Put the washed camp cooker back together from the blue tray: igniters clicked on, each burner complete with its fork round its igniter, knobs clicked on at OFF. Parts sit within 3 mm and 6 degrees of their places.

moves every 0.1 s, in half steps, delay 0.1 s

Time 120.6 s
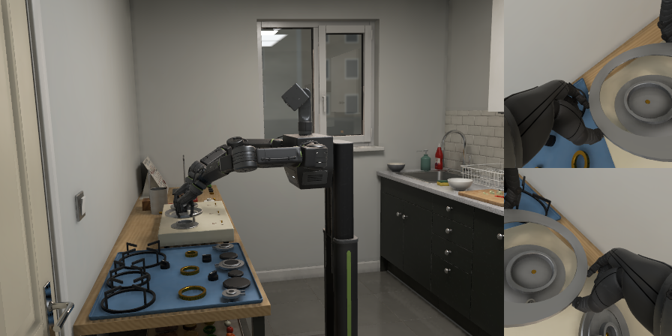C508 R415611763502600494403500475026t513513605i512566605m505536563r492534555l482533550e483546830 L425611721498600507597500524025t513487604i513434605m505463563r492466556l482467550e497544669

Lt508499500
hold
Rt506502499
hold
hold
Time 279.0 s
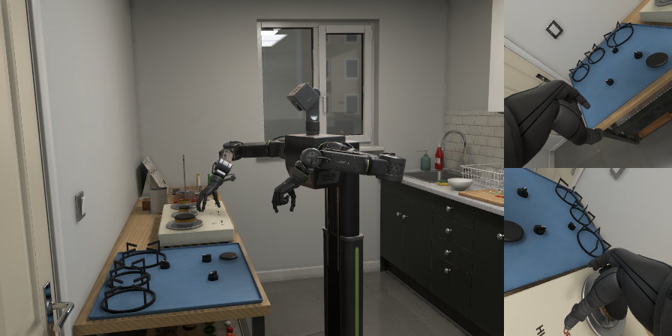C508 R454606728501600499427500432081t512489603i517587605m503590605r489590602l477587586e476551820 L529583617501600500599499516026t513487604i512434605m505463563r492466556l482467550e625552628

R561508367499478501500e476512374
R561512367499480501500e484510371
R561522370497480500500i500501500e494516373
R559532371497482500500e504526371
R555550378499482501500e514536379
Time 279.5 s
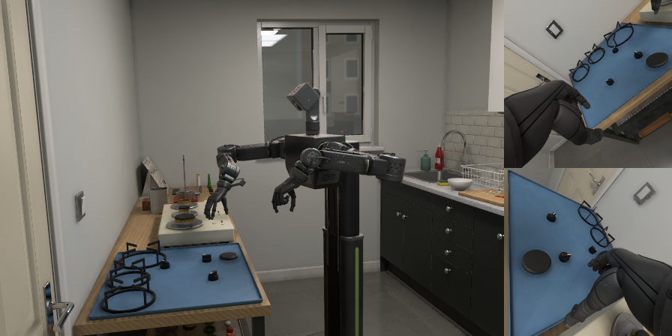C508 R466608700501600500437501422081t512491604i517588605m503588605r490588602l477587586e471554794 L529583617501600500599499516026t513487604i512434605m505463563r492466556l482467550e626552628

R550568388499484501500e522544384
R541582410499486501500
R531588434499488501500t500499500m500501500r500501500
R519580462t500498499i500503499m500502500r500502500l500501500
R509566483499494501500
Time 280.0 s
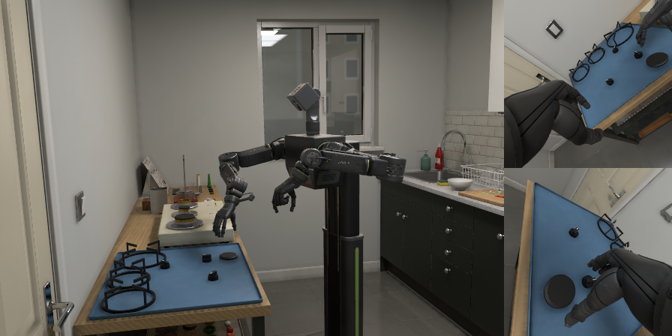C508 R476622678501600500446501416081t512491604i517587605m503588605r490588602l477587586e475562772 L529584617500600500599500516026t513487604i512434605m505463563r492466556l482467550e625552628

R504544496
R501524501
hold
hold
hold
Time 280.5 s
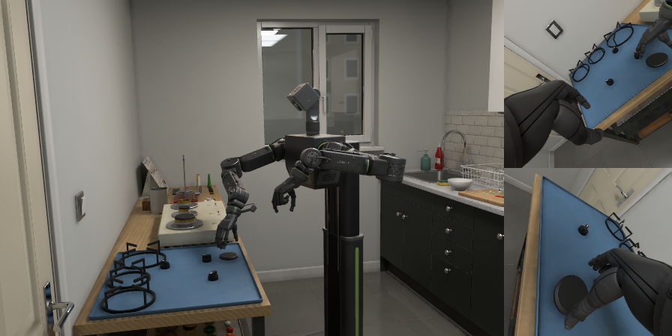C508 R477631676501600500449500414081t512489603i518590604m503590605r490590602l477587586e478568769 L529583617500600500599500516026t513487604i512434605m505463563r492466556l482467550e625552628

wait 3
R500498506
hold
R500498506
hold
hold
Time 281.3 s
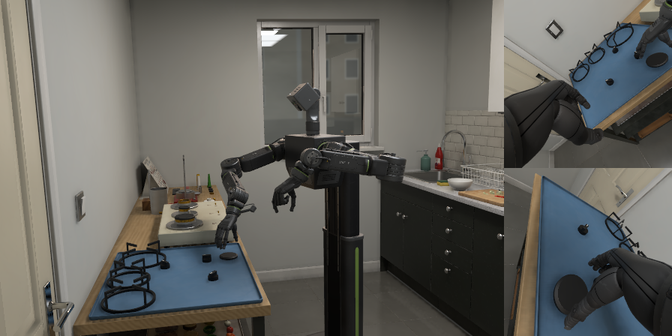C508 R477631676500600500449500414081t512489603i518590604m503590605r490590602l477587586e478568769 L529583617500600500599500516026t513487604i512434605m505463563r492466556l482467550e625552628

R500500503
R499514501
R499530501499498501500
R499548501
R500560503e514530489
R500558503
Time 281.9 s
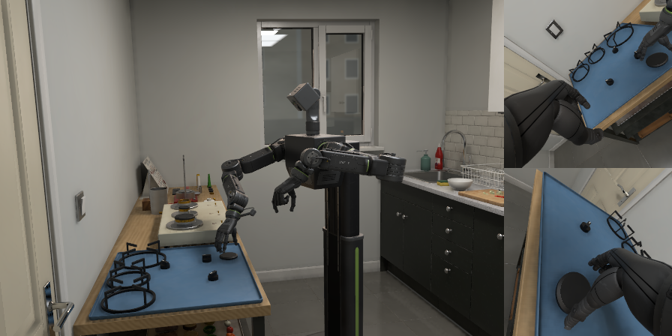C508 R477636676500600500449500414081t512489603i518590604m503590605r490590602l477587586e478570769 L529583617500600500599500516026t513487604i512434605m505463563r492466556l482467550e625552628

R501546504
R503528503
R503512503
hold
Rt500505502i500497501m500497500r500497500l500497501
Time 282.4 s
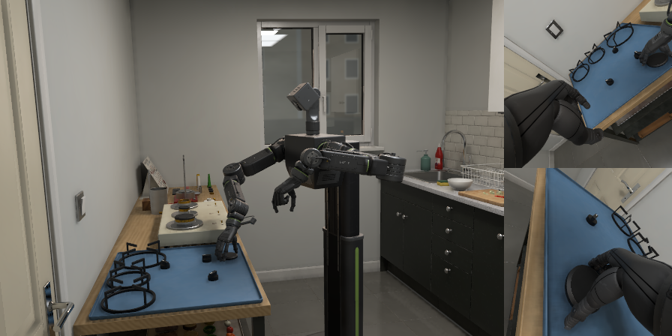C508 R477644676500600499449499414081t512489603i518590604m503590605r490590602l477587586e481575768 L529583617500600500599500516026t513487604i512434605m505463563r492466556l482467550e626552628

Rt500507502i500495502m500495500r500495500l500496502
Rr500495500l500496502
Rt500504500i500495500m500495500r500495500l499495502
Rt500504500i500497500m500495500r500495500l499495502
Rt500504500i500501500m500495500r500495500l500494502
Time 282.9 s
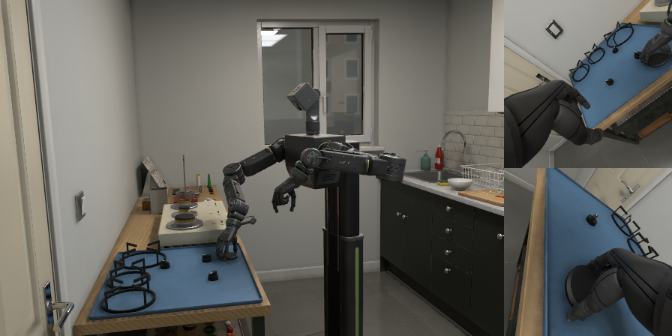C508 R477644676500600499449499414074t513496605i517583606m503584605r490584602l477578590e481575768 L529583617500600500599500516026t513487604i512434605m505463563r492466556l482467550e625552628

Rt500499500i500505499m500495500r500495500l500495501
Rm500499500r500495500l500497500
Rt500509501i500499500m500498500r500499500l499509497
Rt500520501i500492502m500497500
Rt501527500i500488502m500494500
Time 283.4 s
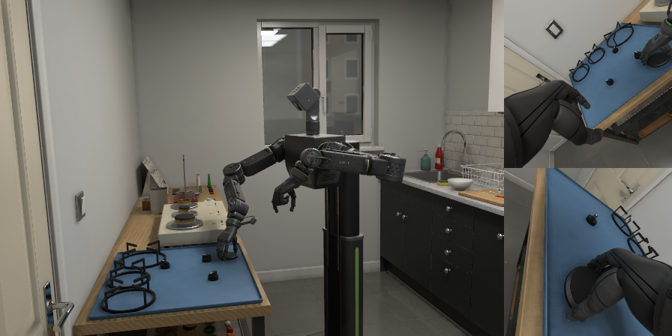C508 R477644676500600499449499414073t513497605i517585606m503581605r490578602l478574592e481575768 L529583617500600500599500516026t513487604i512434605m505463563r492466556l482467550e625552628

Rt500523500i500491502m500492500r500496500
Ri500491502m500489500r500493501l499500500
Rl500499500
Ri499490502m501489500
Rm501490500r501495500
hold
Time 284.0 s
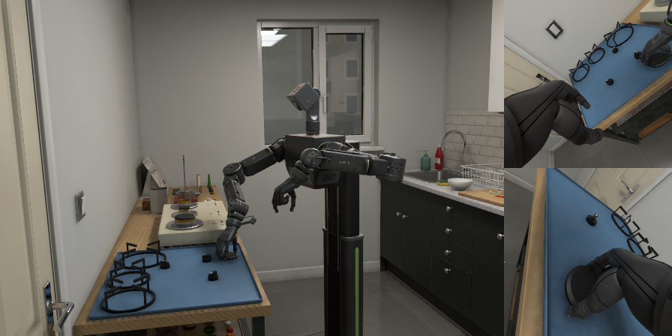C508 R477644676500600499449499414069t513500605i517582607m503582605r489578602l477579590e481575768 L529583617500600500599500516026t513487604i512434605m505463563r492466556l482467550e625552628

R500490503t499523499i500492501
R500472503
R498444507500502500500
R497412514500506500500
R489392532500510500500e471442533
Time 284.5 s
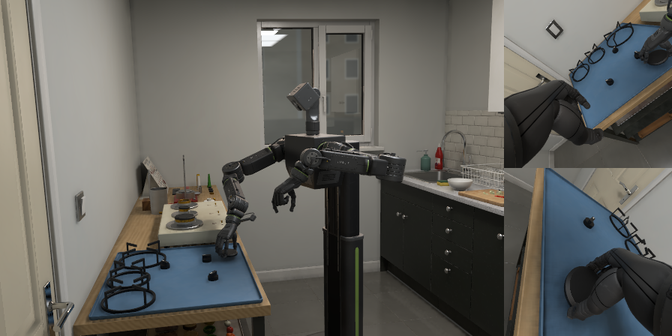C508 R476639676500600499449499414069t513499605i518581607m503581606r490578602l477579590e480573768 L529584617501600500599499516026t513487604i512434605m505463563r492466556l482467550e625552628

R480386555500512500500e466432554
R469394580500514500500e466432577
R460408600500516500500
R454426614500516500500
R451444622501518499500
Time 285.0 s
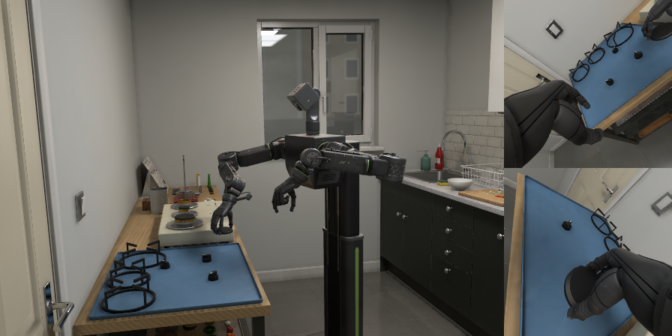C508 R471618689499600499441499419069t513499605i518581607m503581606r490578602l477579590e473561781 L529583617500600500599500516026t513487604i512434605m505463563r492466556l482467550e626552628

R449456629501518499500e496466620
R446468632501518499500e506474622
R446476635500520500500e514476622
R446482635500520500500e523480619
R446488635500520500500e530482615
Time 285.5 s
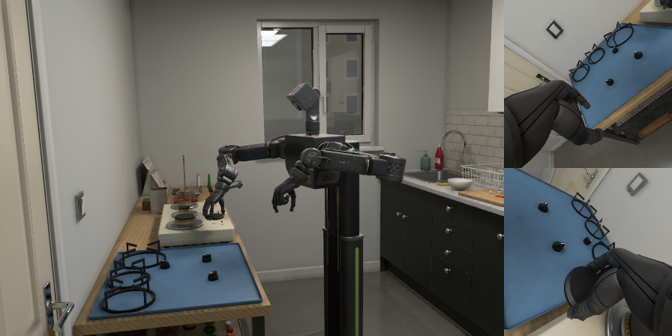C508 R460611715500600499431499427069t513499605i518581607m503581606r490578602l477579590e473555805 L529583617500600500599500516026t513487604i512434605m505463563r492466556l482467550e626552628

R446492635501522499500
R446496635501522499500
R446498635501522499500
R446498635501522501500
R446498635501522501500t499525500i499494501m501492500
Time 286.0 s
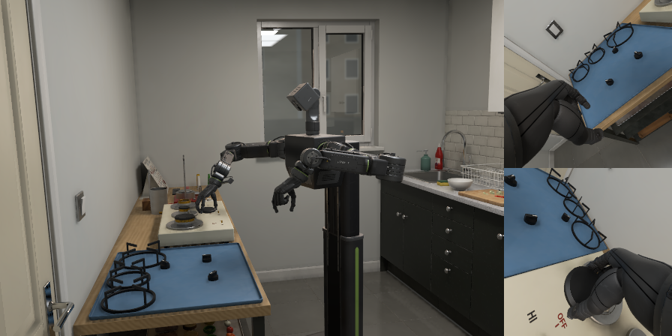C508 R449610742500600499421499438069t513499605i518581607m503581606r490578602l477579590e480552828 L529583617500600500599500516026t513487604i512434605m505463563r492466556l482467550e626552628

R448498633501522501500e555486578
R446498632501522499500
R446498632500522500500
R446498632500522500500
R448498633501522501500
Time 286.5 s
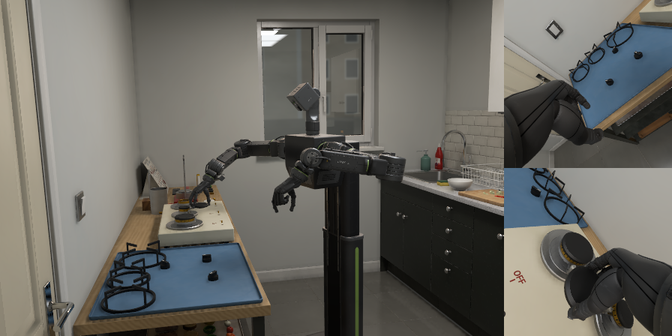C508 R437610768500600499413499451069t512499605i518581607m503581606r490578602l477579590e492550845 L529583617500600500599500516026t513487604i512434605m505463563r492466556l482467550e625552628

R448498633501522501500
R446498632500522500500
R446498632500520500500
R446498632500520500500
R446498632501518501500
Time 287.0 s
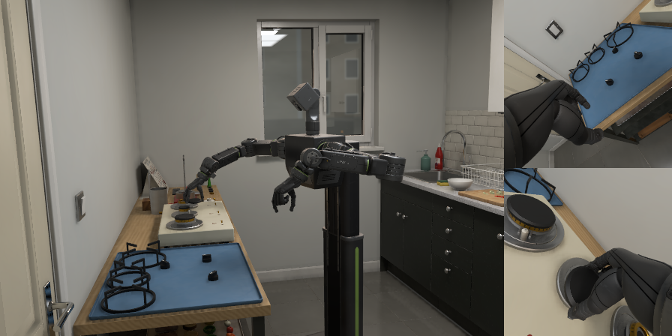C508 R426610795500600499406500465069t512499605i518581607m503581606r490578602l477579590e501550853 L529583617500600500599500516026t513487604i512434605m505463563r492466556l482467550e625552627

R448498633501518501500
R448498633501518501500
R448498630501518501500
R448498628501516501500
R452498621501514501500
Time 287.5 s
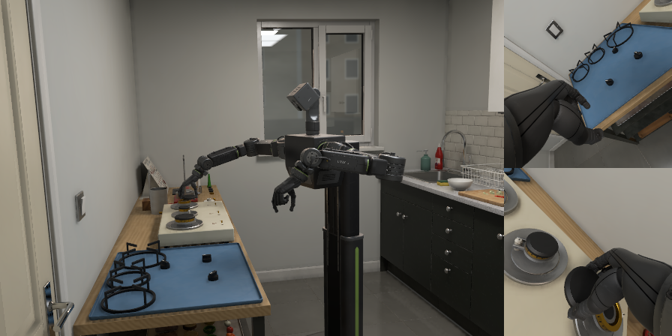C508 R414610822500600499403500477069t512499605i518581607m503581606r490578602l477579590e505550856 L529583617500600500599500516026t513487604i512434605m505463563r492466556l482467550e625552627

R458500607501512501500
R467504584e479500487
R478510558501506501500
R488512534t501525500i498495501
hold
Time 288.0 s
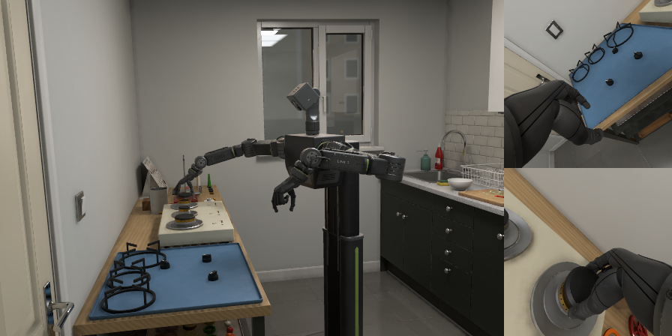C508 R407612841500600499401499483069t512499605i518581607m503581606r490578602l477579590e502550854 L529583617501600500599500516026t513487604i512434605m505463563r492466556l482467550e625552627

R500502506
hold
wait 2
R503498500500502500500
hold
R500500497t499523499i499493501r501495500
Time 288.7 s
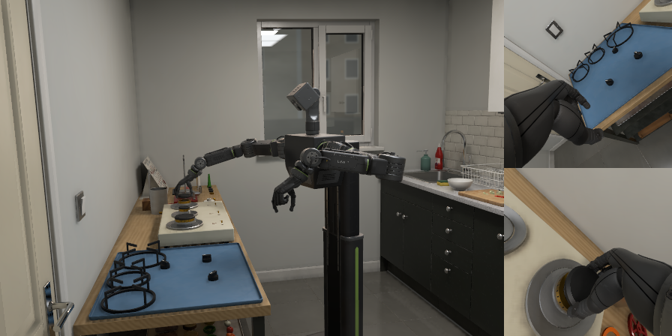C508 R406613842499600500401499484069t513500605i517582606m503582606r490578602l477579590e501550853 L529583617501600500599499516026t513487604i512434605m505463563r492466556l482467550e625551628

R500502494497500500500
R500506494496500498500
R500508497493500498500
R501510499
R503510500
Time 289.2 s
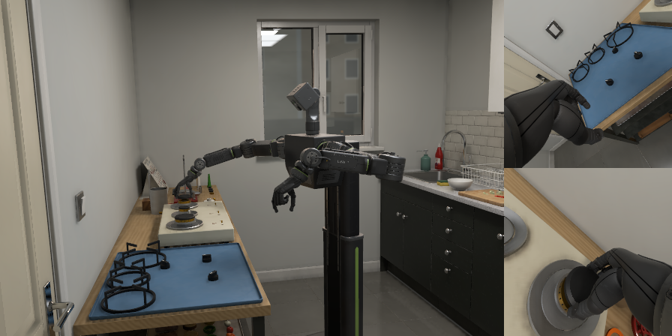C508 R405614842500600497401500485069t513499605i517581606m503581606r490578602l477579590e500551852 L529583617501600500599499516026t513487604i512434605m505463563r492466556l482467550e625551628

R503510500
R503510500
R503510500
R503510500
R503510500
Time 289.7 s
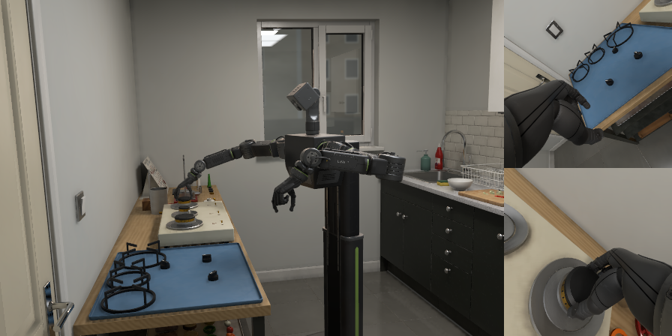C508 R406617842500600496401500485069t513499605i517581606m503581606r490578602l477579590e500552852 L529583617501600500599499516026t513487604i512434605m505463563r492466556l482467550e625551628

R503508500t498524499i500494501r501496500
R503506500
hold
hold
hold
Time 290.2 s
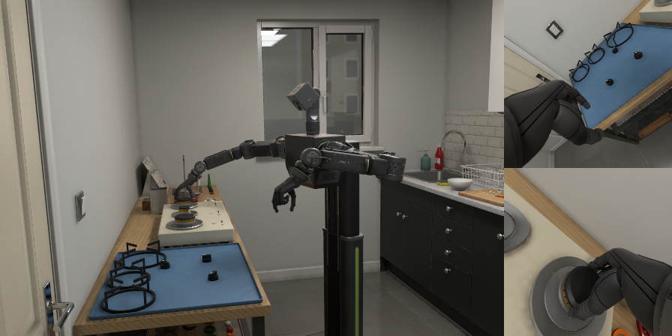C508 R406618842500600496401499485069t511499604i518581607m504581606r490578602l477579590e499552851 L529583617500600500599500516026t513487604i512434605m505463563r492466556l482467550e625551628

R501498501500500500500
hold
Rt501524500
hold
R503498500500500500500
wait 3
Rt501523500i499495501m500492500l500499501
R503500500t500511501i499498501m500496500r500498500l500500501 Lt499506500i500494500
R503502500501500499500t499500500i500501500m500501500r500501500 Lt499512500i500488500
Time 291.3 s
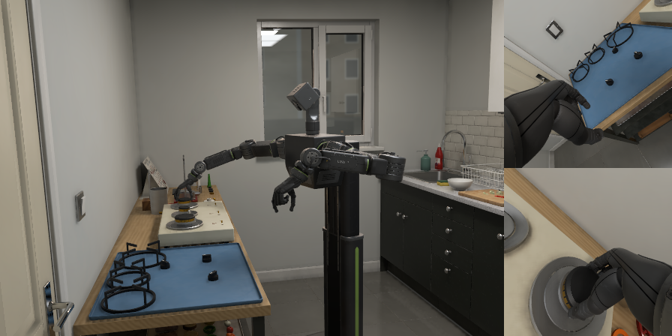C508 R406618842499600496401499485069t512499605i518581607m504581606r490578602l477579590e500552852 L529583617501600500599500516026t513487604i512434605m505463563r492466556l482467550e625551627

Rt500499500l500501499 Lt500514500i500486500
R501502499t500498500i500502499m500502500r500502500l500503499
Rt500498500i500502499m500502500r500502500l500505498
Rt500497500i500504499m500503500r500504500l500506498 Lt500502500
Rt500493499i500510496m500506500r500507500l499507496
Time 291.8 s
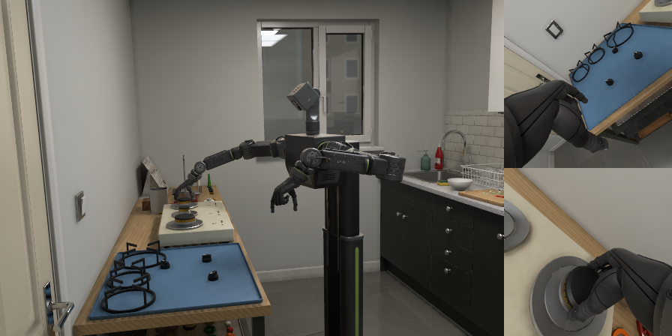C508 R406619842500600497401499485075t512496604i518582606m503584606r490580602l477580590e499552851 L529583617500600500599500516047t513501604i512420605m505463563r492466556l482467550e625551627

Rt501493498i500512494r500507500l499507496
Rt501496499i500507497r500507500l499506497
Ri500503499l499505497
Ri501500500
hold
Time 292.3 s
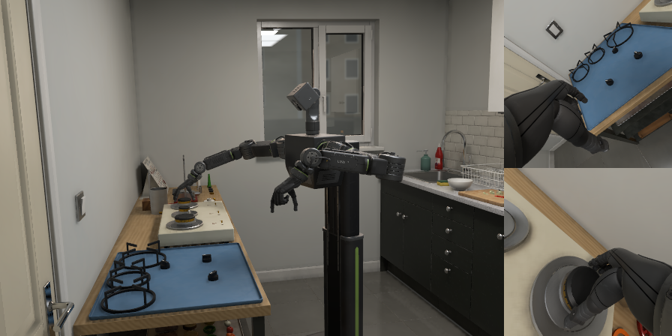C508 R405619841500600497401499485081t513489603i517590604m503589606r490590602l477587586e499552851 L529583617501600500599500516048t513502604i512419605m505463563r492466556l482467550e625551627

Ri500499500
Rm500501499
hold
L500500500
R503494500
R503486500
R503468500 L500498500
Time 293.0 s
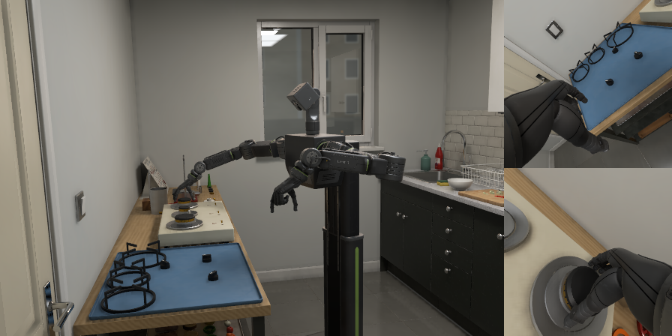C508 R406619841500600497401499485081t513489603i518589604m503590605r490591602l477586587e499552851 L529583617501600500599499516048t513502604i512419605m505463563r492466556l482467550e625551627

R503446500500498500500 L499498501
R507418496500494500500 L497498500
R514394489500488500500
R529382472500482500500 L499500499
R548384454501476501500 L500500500
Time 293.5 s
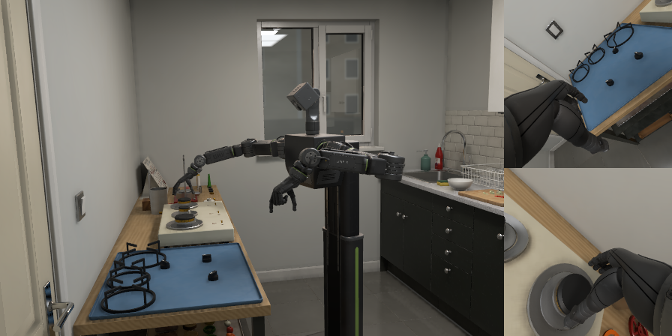C508 R406607841500600497402499482081t513489603i518589604m503590605r490591602l477586587e502550854 L528583617501600500599499516048t513502604i512419605m505463563r492466556l482467550e625551627

R566396436503472500500 L496500501
R581414422503468500500 L493500501
R592432414501468499500 L483500500500502503500
R598450406501466499500 L472500499
R601464403501466499500 L450500500501504504500
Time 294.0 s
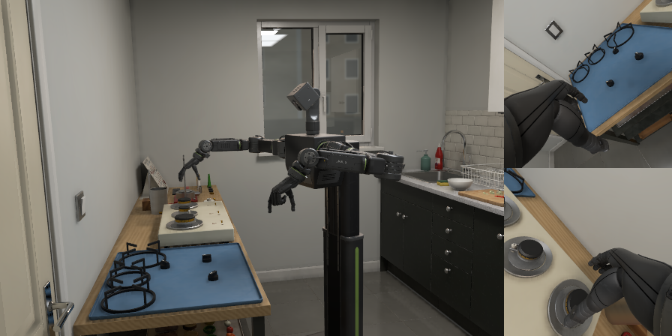C508 R419587829500600499407499464081t513489603i518589604m503590605r490591602l477586587e511546860 L527583617500600500599500516048t513502604i512419605m505463563r492466556l482467550e623550626

R604474400501466499500 L426502501500506506500
R600484404500470497500 L405504502501508507500
R594492410500474497500 L394508502500510508500
R575496431500482497500 L391512502500510511500
R550498454499488499500 L391516502500510511500
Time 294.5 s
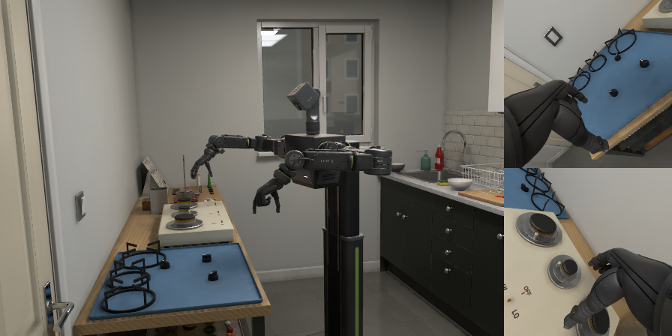C508 R438582809500600500417500445081t513489603i518589604m503590605r490591602l477586587e519546864 L511584617497600501599503511048t513502604i512419605m505463563r492466556l482467550e610544622

R529500475e504508502 L392520503500512511500e400476488
R517502486499496499500 L392524503500512511500e400482494
R513500490 L395530504498512513500e402484499
R513502490500496500500 L397536502498512513500e404496504
R513502490 L402546502498510513500
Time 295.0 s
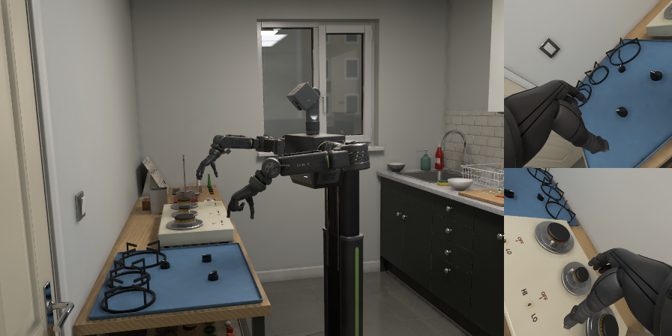C508 R445582803500600500420501440081t513489603i518589604m503590605r490591602l477586587e521546864 L489589618490600502600509503048t513502604i512419605m505463563r492466556l482467550e590540619

R513502490 L408556502498510513500
R511502492 L418566501498510513500
R511504492499498499500 L428576500498510513500
R510504493 L441582499498510510500
R510506493500498500500 L455586499498508510500
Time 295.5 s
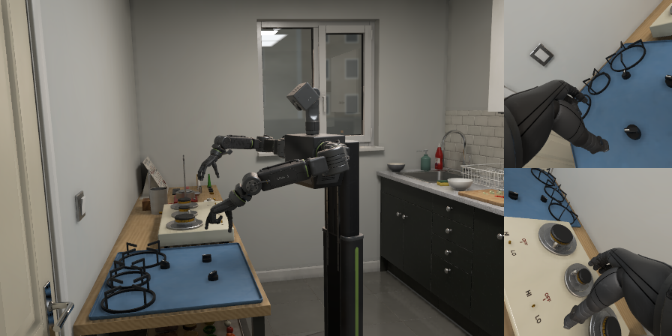C508 R447582801500600500421500439081t513489603i518589604m503590605r490591602l477586587e521546864 L470600618483599502598517495048t513502604i512419605m505463563r492466556l482467550e572544621

R507506496 L469580499498506507500
R506506497 L480574500498504507500
R504504499500498500500 L489560500500504506500
R504502499 L497548500
L500530500
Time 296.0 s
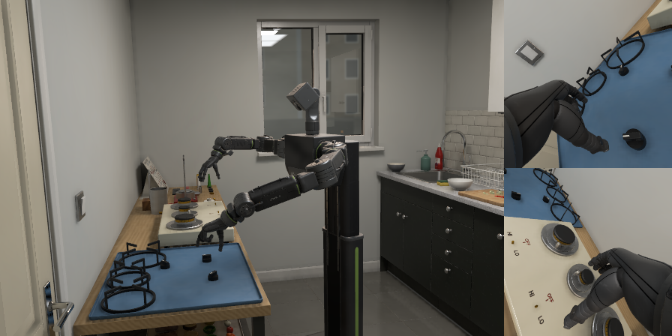C508 R448584800500600500421501438081t513489603i518589604m503590605r490591602l477586587e522547865 L462616618479598503597522490048t513502604i512419605m505463563r492466556l482467550e564556624

hold
L503504500499500501500
L503500500
hold
hold
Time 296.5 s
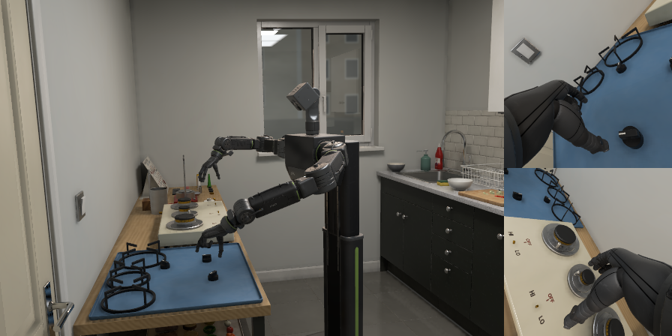C508 R448584800501600500422501438081t513489603i518589604m503590605r490591602l477586587e521547864 L462620618477597502597523490048t513502604i512419605m505463563r492466556l482467550e563559625

hold
hold
R504500499 L503498500
L504498499
hold
R503498497
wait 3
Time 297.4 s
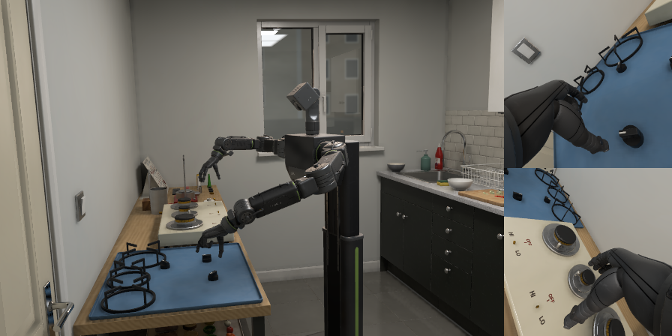C508 R448584800501600500422501438081t513489603i518589604m503590605r490591602l477586587e521547864 L462620617477597502597523490048t513502604i512419605m505463563r492466556l482467550e563559625

hold
B501505497
B502513493
B504522487
R506496492 B505530482
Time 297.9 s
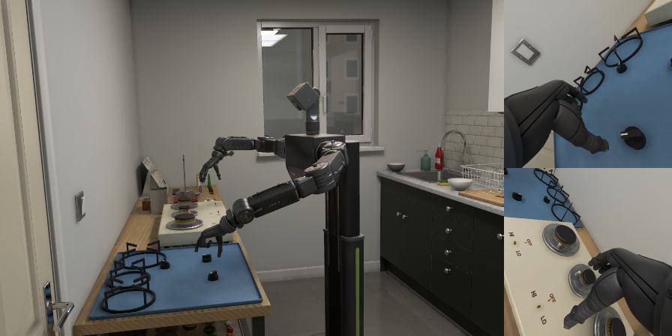C508 R450585799501600500421501439081t513489603i518589604m503590605r490591602l477586587e523546863 L461620617478597502597523488048t513502604i512419605m505463563r492466556l482467550e563559623

B507537478
B508545474
B510551470
B511557466
B513561463
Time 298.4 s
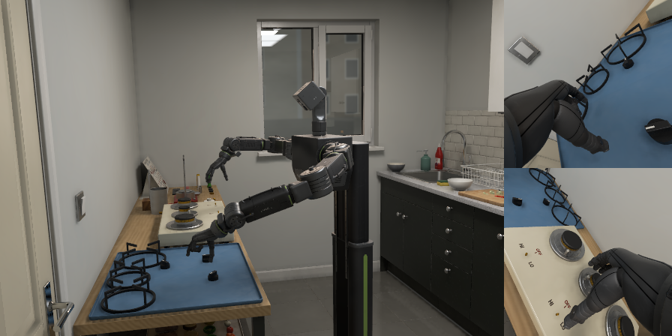C508 R460584788501600500416501447081t513489603i518589604m503590605r490591602l477586587e537546847 L454620606478597505595523479048t513502604i512419605m505463563r492466556l482467550e556559605

B513566461
B514569460
B514571459
B515571458
B515571457
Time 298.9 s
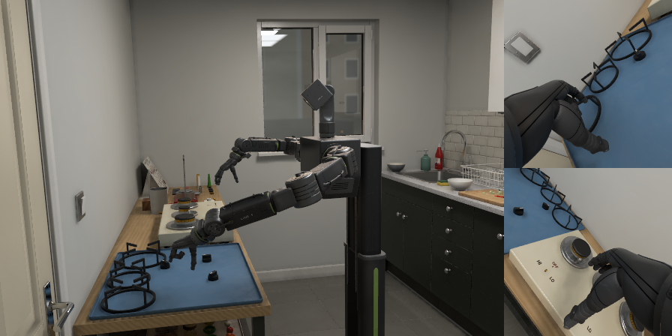C508 R473584770501600500409501459081t513489603i518589604m503590605r490591602l477586587e557547818 L440620591479597508591523466048t513502604i512419605m505463563r492466556l482467550e542559576

B514569458
B513567460
L501498501 B513564462
B512560465
B511555468
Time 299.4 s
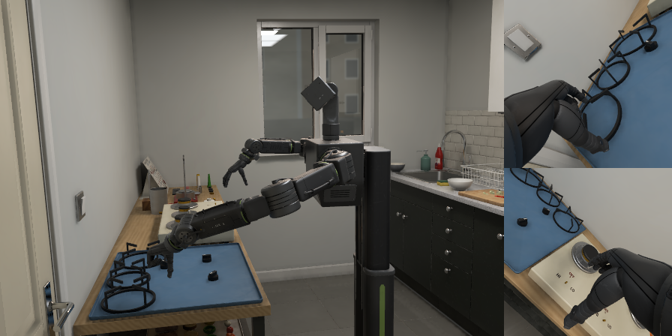C508 R483584751501600500404501473081t513489603i518589604m503590605r490591602l477586587e574547786 L425620578480597511585523453048t513502604i512419605m505463563r492466556l482467550e523559548

B509548471
B508542475
B506534480
B505526485
B503517489
